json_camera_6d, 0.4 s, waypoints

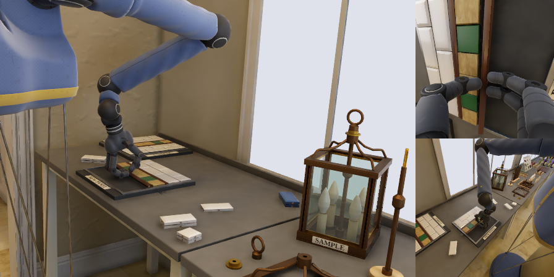R -304 131 1707, 19 88 43, -77 40 -50, 8, tips 0 -17 159, 15 14 160, -15 14 160. Base. Camera 553, 6 -97 -22
{"arm": {"position": [-0.304, 0.131, 1.707], "rotation": [0.613, 0.240, -0.753, -0.768, 0.405, -0.497], "gripper": 0.008, "thumb": [0.000, -0.017, 0.159], "index": [0.015, 0.014, 0.160], "middle": [-0.015, 0.014, 0.160]}, "base": [0.000, 0.000, 0.000]}

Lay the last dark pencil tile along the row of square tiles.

{"arm": {"position": [-0.303, 0.135, 1.707], "rotation": [0.613, 0.244, -0.751, -0.768, 0.404, -0.496], "gripper": 0.000, "thumb": [0.000, -0.010, 0.154], "index": [0.015, 0.008, 0.157], "middle": [-0.015, 0.008, 0.157]}, "base": [0.000, 0.000, 0.000]}
